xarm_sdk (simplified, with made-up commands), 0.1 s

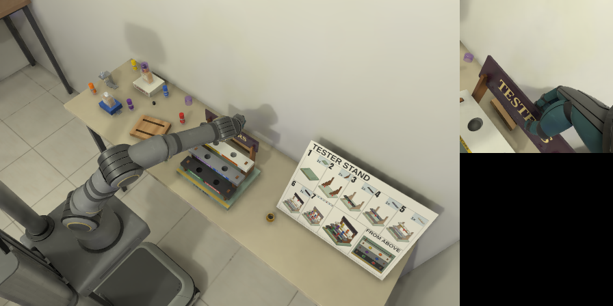R 589 -136 211, 10 11 -99, 98 15 11, 14, tips 14 27 104, 18 54 105, 3 53 104. Base. Camera 0 -592 1171, 44 36 -83, 64 -77 0
arm.set_servo_cartesian([588.5, -136.4, 211.1, 173.4, -5.2, 99.3])
arm.set_gripper_position(146)
arm.move_thumb(13.5, 26.9, 103.9)
arm.move_index(18.0, 53.8, 105.0)
arm.move_middle(2.9, 52.9, 103.9)
base.move(0.0, 0.0, 0.0)

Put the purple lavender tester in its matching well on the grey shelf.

arm.set_servo_cartesian([588.3, -136.4, 211.3, 173.4, -5.2, 99.3])
arm.set_gripper_position(189)
arm.move_thumb(12.7, 23.8, 104.5)
arm.move_index(18.0, 53.9, 105.0)
arm.move_middle(2.9, 54.3, 105.5)
base.move(-0.1, 0.0, 0.0)
